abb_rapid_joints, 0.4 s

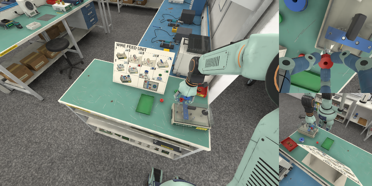R joints -13 22 107 -2 44 -163, 451 106 966, 1 1 -100, -100 5 -1, 19, tips 0 -17 146, 15 9 146, -15 9 146. Torso joints 284. Base. Camera 41 232 1525, 55 18 -82, 31 -95 0
MoveAbsJ [-12.9,22.0,106.8,-1.8,43.5,-163.3], vmax, fine, tool0;
g_MoveTo 18.7;
Set_thumb [0.0,-16.9,146.0];
Set_index [15.4,9.2,145.7];
Set_middle [-14.9,8.6,146.1];
Set_torso [284.3];
Set_base [0.0,0.0,0.0];

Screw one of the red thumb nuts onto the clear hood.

MoveAbsJ [-12.8,22.3,106.9,-1.8,43.6,-163.8], vmax, fine, tool0;
g_MoveTo 3.9;
Set_thumb [0.0,-5.1,140.7];
Set_index [-0.3,0.4,136.7];
Set_middle [1.3,-0.9,136.8];
